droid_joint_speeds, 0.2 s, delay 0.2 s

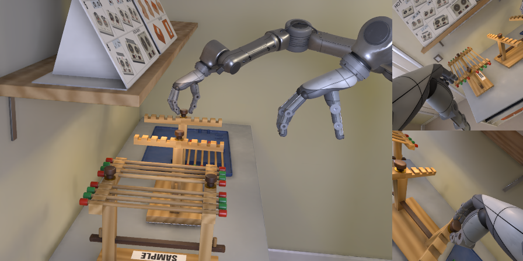R joints 92 49 -97 77 83 -42 38, 838 -199 307, -1 -1 -100, 96 29 -1, 31, tips 15 27 134, 25 74 135, 6 75 136, -11 69 131. L joints 22 86 8 130 80 -89 46, 519 431 461, 0 0 -100, -100 0 0, 104, tips 9 10 133, 25 -112 135, 6 -113 135, -11 -113 131. Torso joints 890. Base. Camera 734 1394 755, 3 -95 -31, -100 -6 6

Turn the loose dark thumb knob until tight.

[-0.24, -0.32, 0.80, -0.93, 0.80, -0.82, -2.20, 0.70, 0.000, 0.000, 0.000, 0.000, 0.000, 0.000, 0.000, 0.000, 0.000, 0.000, 0.000, 0.000, -0.01, 0.00, 0.01, 0.00, 0.00, 0.00, 0.00, 0.00, 0.000, 0.000, 0.000, 0.000, 0.000, 0.000, 0.000, 0.000, 0.000, 0.000, 0.000, 0.000, 0.000, 0.000, 0.000, 0.00]
